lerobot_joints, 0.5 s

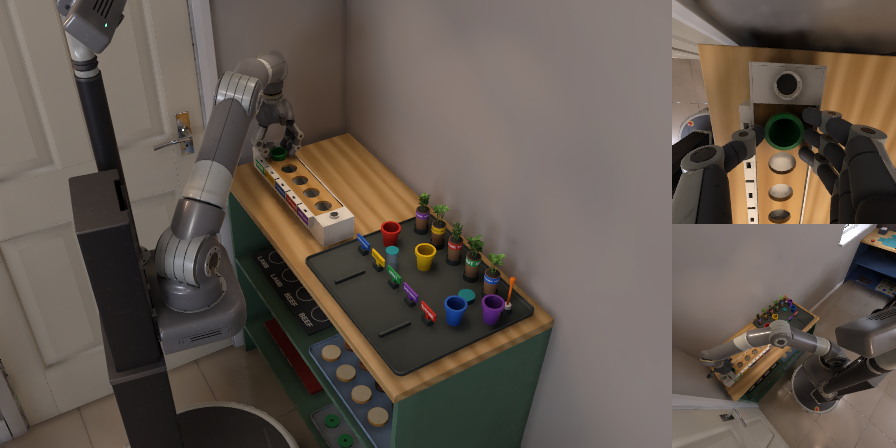R joints -50 49 15 65 -36 78 34, 435 592 104, 4 2 -100, 99 16 4, 52, tips 0 -38 176, 30 32 178, 0 37 178, -30 33 178. Torso joints 741. Base. Camera -47 -1231 1309, 27 73 -62, 94 -35 0
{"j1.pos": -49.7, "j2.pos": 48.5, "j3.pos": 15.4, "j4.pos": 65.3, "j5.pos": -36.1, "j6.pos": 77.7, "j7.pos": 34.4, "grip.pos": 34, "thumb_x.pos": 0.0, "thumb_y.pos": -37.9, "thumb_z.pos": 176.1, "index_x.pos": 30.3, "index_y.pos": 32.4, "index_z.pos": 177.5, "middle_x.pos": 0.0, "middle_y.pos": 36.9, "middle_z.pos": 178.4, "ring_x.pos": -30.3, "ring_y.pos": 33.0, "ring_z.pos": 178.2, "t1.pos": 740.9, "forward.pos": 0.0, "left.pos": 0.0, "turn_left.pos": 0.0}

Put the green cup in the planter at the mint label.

{"j1.pos": -49.7, "j2.pos": 48.8, "j3.pos": 15.4, "j4.pos": 65.8, "j5.pos": -35.9, "j6.pos": 76.6, "j7.pos": 35.0, "grip.pos": 24, "thumb_x.pos": 0.0, "thumb_y.pos": -35.9, "thumb_z.pos": 175.7, "index_x.pos": 30.3, "index_y.pos": 31.9, "index_z.pos": 177.5, "middle_x.pos": 0.0, "middle_y.pos": 33.1, "middle_z.pos": 178.2, "ring_x.pos": -30.3, "ring_y.pos": 34.0, "ring_z.pos": 178.2, "t1.pos": 740.9, "forward.pos": 0.0, "left.pos": 0.0, "turn_left.pos": 0.0}
